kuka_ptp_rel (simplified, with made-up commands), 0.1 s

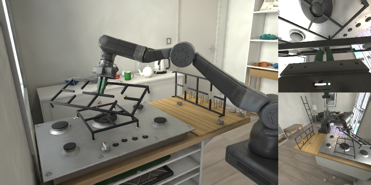R joints -49 64 10 30 100 102, 517 603 234, -32 37 -87, -73 -68 -2, 9. Torso joints 459. Base. Camera -428 799 519, 88 -37 -30, -40 -92 -4

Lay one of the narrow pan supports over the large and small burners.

PTP_REL {A1 -1.03, A2 -0.13, A3 2.27, A4 0.83, A5 -5.62, A6 3.72}
GRIP(0.0)
